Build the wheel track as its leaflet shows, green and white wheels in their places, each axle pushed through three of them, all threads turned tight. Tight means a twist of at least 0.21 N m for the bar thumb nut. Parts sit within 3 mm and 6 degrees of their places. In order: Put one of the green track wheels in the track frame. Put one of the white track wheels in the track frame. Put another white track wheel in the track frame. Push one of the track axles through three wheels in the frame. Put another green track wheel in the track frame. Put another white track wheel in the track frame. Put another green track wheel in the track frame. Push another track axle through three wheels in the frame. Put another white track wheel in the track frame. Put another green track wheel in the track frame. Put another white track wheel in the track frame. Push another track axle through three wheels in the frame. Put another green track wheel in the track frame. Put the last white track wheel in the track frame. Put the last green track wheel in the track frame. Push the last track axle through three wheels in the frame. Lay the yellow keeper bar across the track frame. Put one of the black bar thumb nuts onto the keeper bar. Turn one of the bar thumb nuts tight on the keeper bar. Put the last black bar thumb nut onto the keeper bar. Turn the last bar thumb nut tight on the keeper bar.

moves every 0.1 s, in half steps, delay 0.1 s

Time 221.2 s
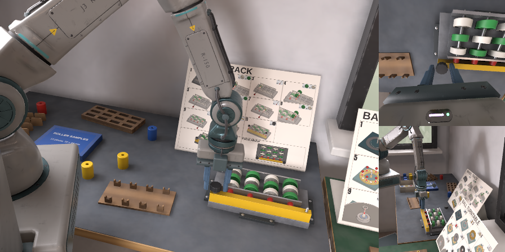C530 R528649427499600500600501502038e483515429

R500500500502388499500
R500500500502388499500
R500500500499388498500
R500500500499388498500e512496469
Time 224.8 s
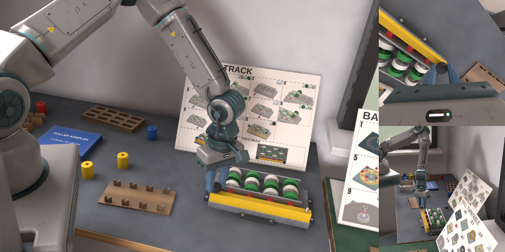C530 R528648427500600500409500458028e471528452

R498500501502614499500e485528526
R500500500500614500500
R500500500500612500500
R497500499500606500510
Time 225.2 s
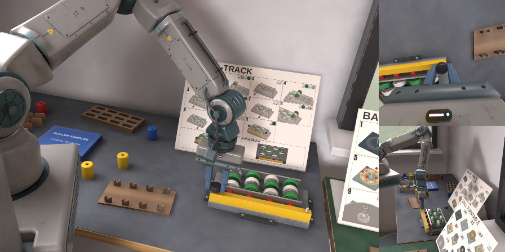C530 R528648427500600500408500539028e468534458

R498500501500568500500
hold
hold
R501500497500492500500
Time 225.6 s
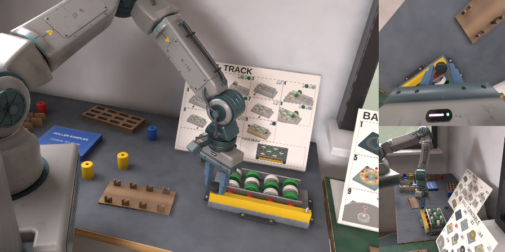C530 R528648428500600500431500572038e466536460

R499500498500456500500e502496496
R499500498500416500500
R500500500500394500500
R502498499500390500500
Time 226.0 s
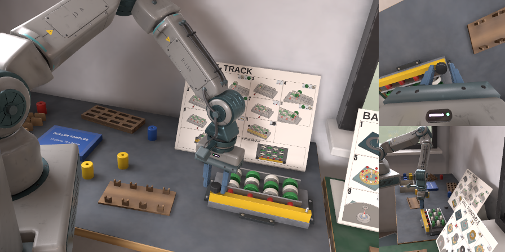C530 R528649427500600500408500538038e467535459

R500498500500390500500e512480481
R500500500500392500500
R500500500500392500500
R500500500500390500500
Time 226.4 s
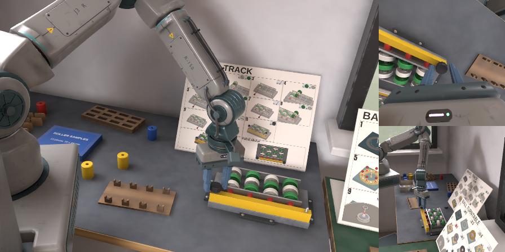C530 R528649427500600500408500460038e470530454

R500500500500390500500
R500500500500390500500e514478473
R500498500500392500500
R500498500500392500500
